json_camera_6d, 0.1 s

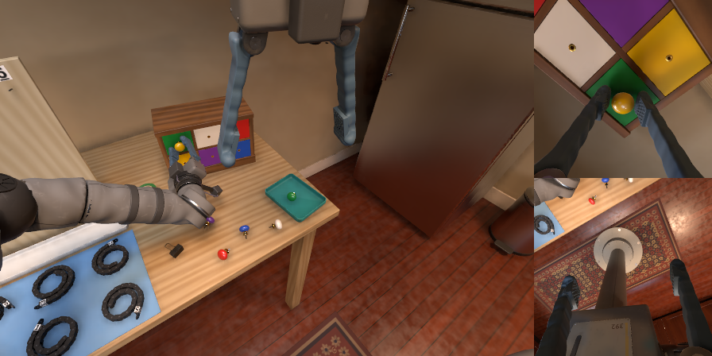R 24 -42 293, 0 71 70, 96 -19 19, 124. L -260 -92 781, -35 -66 66, -74 63 23, 35. Camera 1430, 0 -71 -70
{"right": {"position": [0.024, -0.042, 0.293], "rotation": [-0.266, -0.674, 0.689, 0.964, -0.186, 0.190], "gripper": 0.124}, "left": {"position": [-0.260, -0.092, 0.781], "rotation": [0.565, 0.413, 0.714, -0.745, 0.628, 0.226], "gripper": 0.035}}

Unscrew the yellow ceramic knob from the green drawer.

{"right": {"position": [0.024, -0.042, 0.293], "rotation": [-0.266, -0.674, 0.689, 0.964, -0.186, 0.190], "gripper": 0.124}, "left": {"position": [-0.260, -0.092, 0.780], "rotation": [0.569, 0.411, 0.712, -0.741, 0.631, 0.229], "gripper": 0.019}}
